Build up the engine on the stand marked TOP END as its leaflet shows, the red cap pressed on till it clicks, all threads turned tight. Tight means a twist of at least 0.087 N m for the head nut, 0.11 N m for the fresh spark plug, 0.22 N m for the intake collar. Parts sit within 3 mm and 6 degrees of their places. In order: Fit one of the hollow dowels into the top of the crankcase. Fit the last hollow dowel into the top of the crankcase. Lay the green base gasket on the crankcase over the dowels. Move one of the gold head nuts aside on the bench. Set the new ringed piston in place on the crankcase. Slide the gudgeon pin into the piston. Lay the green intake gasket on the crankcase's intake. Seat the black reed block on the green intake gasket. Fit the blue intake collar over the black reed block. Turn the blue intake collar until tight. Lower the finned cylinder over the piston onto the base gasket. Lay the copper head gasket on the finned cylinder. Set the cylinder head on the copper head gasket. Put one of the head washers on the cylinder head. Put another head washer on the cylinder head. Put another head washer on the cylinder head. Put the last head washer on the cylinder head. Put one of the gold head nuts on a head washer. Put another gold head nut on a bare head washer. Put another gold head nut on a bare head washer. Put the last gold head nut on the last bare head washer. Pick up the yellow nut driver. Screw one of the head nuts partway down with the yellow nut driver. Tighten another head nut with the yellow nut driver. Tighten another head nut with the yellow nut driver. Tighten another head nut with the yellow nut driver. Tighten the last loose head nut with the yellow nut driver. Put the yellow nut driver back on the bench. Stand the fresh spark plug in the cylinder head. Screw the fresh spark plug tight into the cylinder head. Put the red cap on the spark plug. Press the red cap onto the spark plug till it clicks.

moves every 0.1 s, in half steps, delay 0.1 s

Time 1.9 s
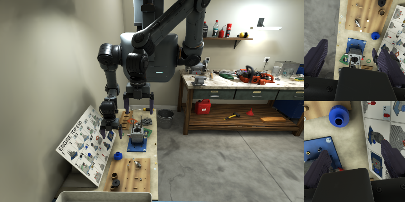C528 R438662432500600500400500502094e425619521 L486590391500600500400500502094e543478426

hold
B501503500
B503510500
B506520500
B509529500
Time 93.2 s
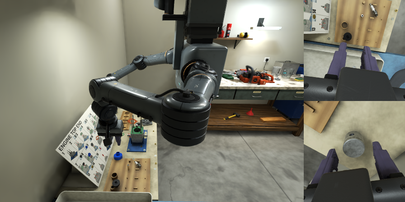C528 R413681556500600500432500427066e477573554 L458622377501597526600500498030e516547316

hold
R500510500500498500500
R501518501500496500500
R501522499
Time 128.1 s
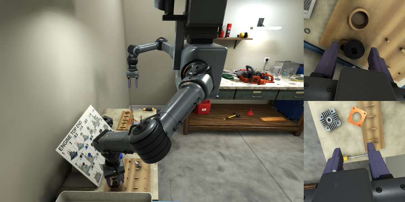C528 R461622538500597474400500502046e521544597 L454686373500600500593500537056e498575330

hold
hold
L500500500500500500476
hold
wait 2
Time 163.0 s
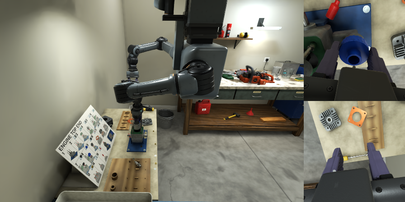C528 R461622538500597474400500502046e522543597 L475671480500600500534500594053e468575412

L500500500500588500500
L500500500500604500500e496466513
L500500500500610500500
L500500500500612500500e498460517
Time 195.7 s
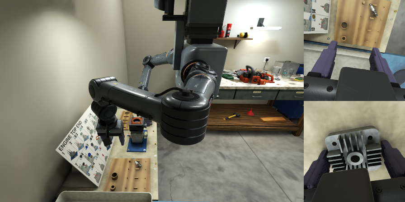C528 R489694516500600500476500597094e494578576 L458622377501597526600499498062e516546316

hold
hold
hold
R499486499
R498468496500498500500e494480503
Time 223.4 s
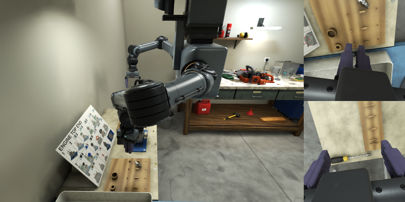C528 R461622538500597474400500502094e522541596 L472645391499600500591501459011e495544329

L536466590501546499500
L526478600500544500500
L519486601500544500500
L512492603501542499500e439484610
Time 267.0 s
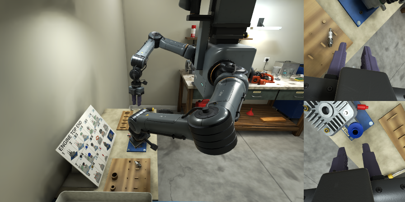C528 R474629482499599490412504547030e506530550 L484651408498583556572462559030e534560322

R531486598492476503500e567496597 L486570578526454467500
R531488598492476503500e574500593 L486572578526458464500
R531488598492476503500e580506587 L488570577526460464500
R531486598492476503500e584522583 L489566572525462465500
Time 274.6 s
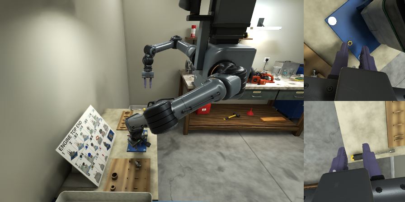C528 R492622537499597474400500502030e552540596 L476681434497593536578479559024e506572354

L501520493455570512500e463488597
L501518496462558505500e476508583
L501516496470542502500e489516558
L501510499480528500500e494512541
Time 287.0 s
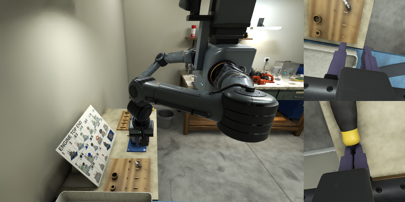C528 R473694568506600500498500400007e522572576 L489622376501597526600500499030e547544316

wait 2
R500486500
R500470497
R497456486496508502500
R495450468487516502500
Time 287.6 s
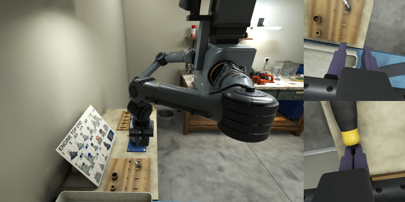C528 R474691567506600500498500400006e523570577 L489622376501597526600500499030e547544316

R493446444477526503500
R488440422469536504500
R488432411463542501500
R487428407460542498500
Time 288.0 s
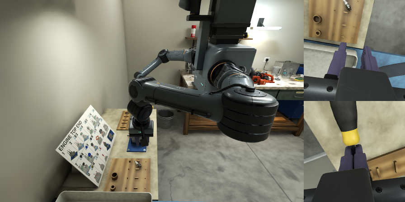C528 R472679556502599484479484403006e529566583 L489622376501597526600500499030e547544316

R486426404459542494500e523490519
R486426404459542491500 L499500501500500500522
R485424406457540490500 L496494510500496500500
R488426406456540485500 L495484523499490499500
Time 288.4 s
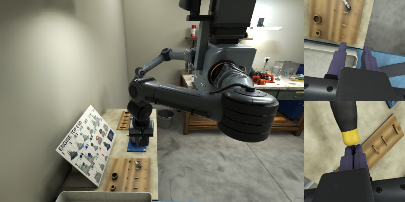C528 R469663535495590456449460424006e535564588 L489621376501597526600500499030e547544316

R486424404454538481500 L490470540496484496500
R487422407456534480500 L484460554494478494500e453464529
R487420407454532478500 L479450571494472492500e442448541
R487422407454530476500 L478444581494466492500e438438554
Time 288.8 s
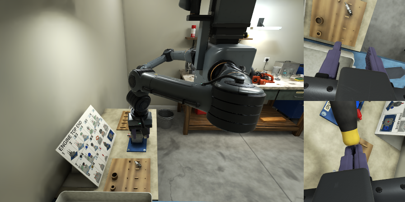C528 R466646514489572431426448458006e539566590 L487616385500597523599497511052e541539320

R487422407454528473500 L478440587493464493500e441428565
R488420408453524471500 L478438587493464493500e444426573
R489420410451522470500 L477440585493464493500e451426580
R488420411453520469500 L477440585491464495500e458428584
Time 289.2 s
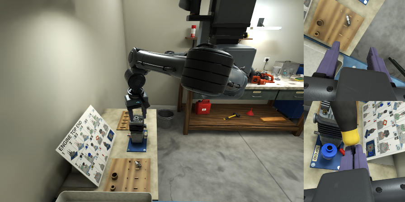C528 R463629494485547413410457492006e539571589 L482603403500598518593493536052e528524333

R491424411453516469500 L478440587493464496500e464438587
R492430412453512469500 L478438587494464494500e472438593
R505456422457508470500 L478440584493464496500e481440598
R517482436465504475500 L477440585493464496500e490440604
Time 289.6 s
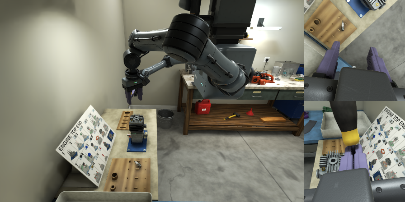C528 R461612474482518403403481515006e537579585 L477589422500599512579492561052e519509353

R520500456476502482500 L478446590493464496500e488452608
R513502471486502489500 L475452593493462499500e493460615
R507502487493500496500 L474466597493462499500e496472620
L474480597493464499500e493490620
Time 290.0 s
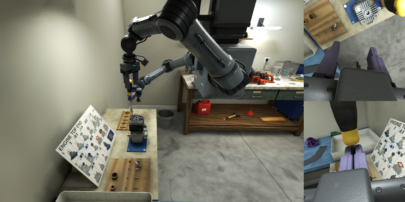C528 R465610463481501402402499519006e537588581 L472577442500600506559495581052e517498377

R500500500500500500500 L477490588494470500500e491506611
L481498575494474500500e494512594
L486502553497482500500e497512569
L491500533499488501500e504504542
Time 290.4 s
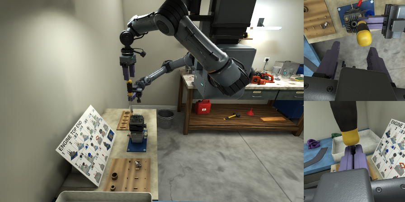C528 R465610463481500402402500519006e536589580 L467574461501600501537499593052e516498402

L496500516e505500521
hold
hold
hold
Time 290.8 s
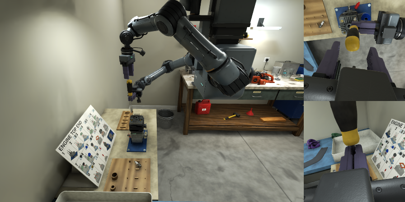C528 R465610463481500402402500519006e537589580 L465574466500600500532500595052e516499408

L499512499
L499526499
L501540499
L503550500
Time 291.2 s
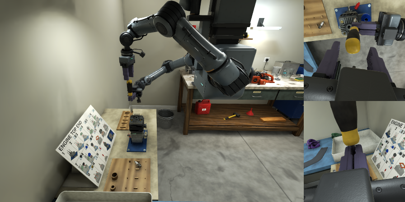C528 R465610463481500402402500519006e537589580 L465577465500600500533500595052e515500407

L501556499503500500500
L500554497
R500500500 L500544497
L500530500
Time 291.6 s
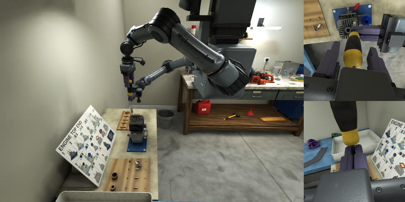C528 R465610463481500402402500519006e537589580 L466589465500600501533499595052e510506404

L500514500
L500504500e503496500
hold
L500500500500500500466
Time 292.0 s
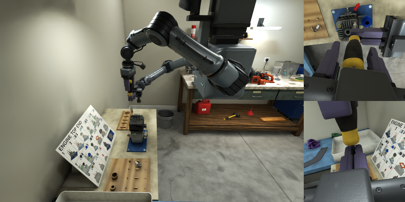C528 R465610463481500402402500519006e537589581 L466593465500600502533498595052e509507403

hold
hold
hold
hold
hold
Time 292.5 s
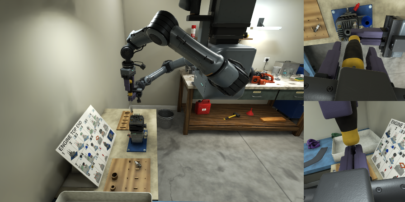C528 R465610463481500402402500519006e537589581 L466593465500600502533498595041e509507403

hold
hold
hold
hold
R500500500500500500511
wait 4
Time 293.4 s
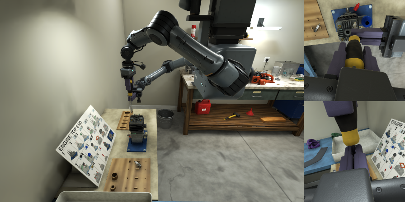C528 R465610463481500402402500519012e537589581 L466593465500600502533498595031e509507403

L500498500
hold
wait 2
R503506500500500500503 L503504506496500502500
R507510501 L506512514490500502500
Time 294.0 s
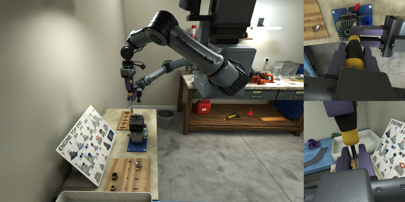C528 R465610463481500402402500519017e537589581 L466593465500600501533499595031e509507403

R509516503 L510518521484500502500
R507518501 L510518524483500503500
R506516497 L510516521485500505500
R506514497 L509512517487500505500
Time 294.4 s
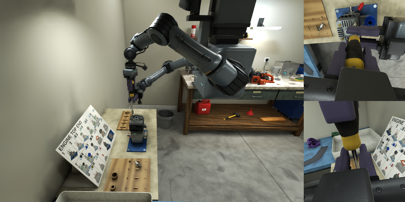C528 R467614463481500402402500519020e537590581 L468597470498599490532510594031e510508414

R503518497 L506510514490500502500
R500522497 L502508513492500500500
R498516496 L500506508
Re496496499 L501504501497506500500
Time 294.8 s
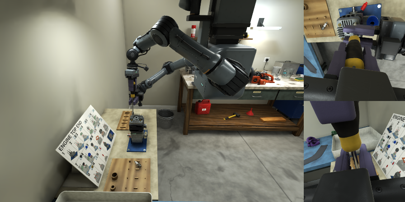C528 R467618462481500402402500519020e538592580 L469599473497598483532517593031e513510424

R500500500 L500502494498540493500
L498502490498578487500e513478495
L497502489498594484500e513480495
L498500490495596485500e506490494
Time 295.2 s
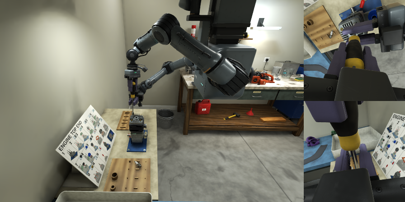C528 R467618462481500402402500519020e537591579 L469599472497599484567514573031e514508424

L498500493493598485500e501498501
L498500496493598485500e502500504
L498500496493596485500
L500500497493596485500e506498508
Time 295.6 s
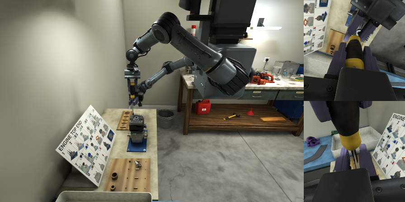C528 R467618462481500402402500519020e537591579 L468599471497599485600505509031e514507422

L503500497493598485500e502504504
L501500496493596485500e502504504
L501500496494596483500e502500507
L501500496493598482500e503500508
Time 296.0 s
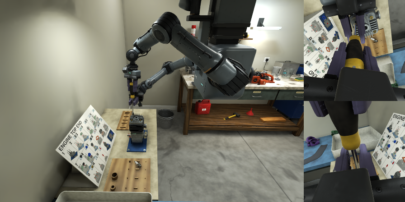C528 R467618462481500402402500519020e537591580 L468600471496599485579494440031e514507422

L503500497491596483500e505500513
L503500494491596483500e507500513
L503500494491598483500e506500511
L501500493491596483500e502504510
